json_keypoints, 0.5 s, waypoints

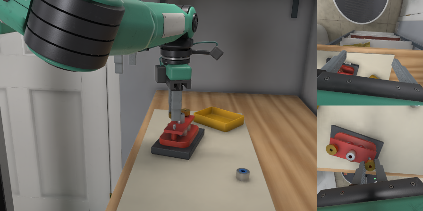R 484 -15 108, 0 0 -100, 38 -93 0, 22. L 313 151 181, 0 0 -100, 0 100 0, 110. Camera 621 -777 382, -21 93 -31, 97 23 1
{"right": {"points": [483.6, -15.2, 228.3, 475.7, 4.1, 108.2, 491.7, -35.1, 108.4]}, "left": {"points": [313.2, 150.8, 301.3, 312.9, 215.7, 181.2, 313.0, 85.7, 181.3]}}

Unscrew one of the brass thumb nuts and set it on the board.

{"right": {"points": [477.8, -79.3, 184.0, 474.1, -70.3, 64.0, 481.7, -88.8, 64.1]}, "left": {"points": [312.9, 149.8, 301.4, 312.7, 214.9, 181.4, 312.8, 84.9, 181.4]}}
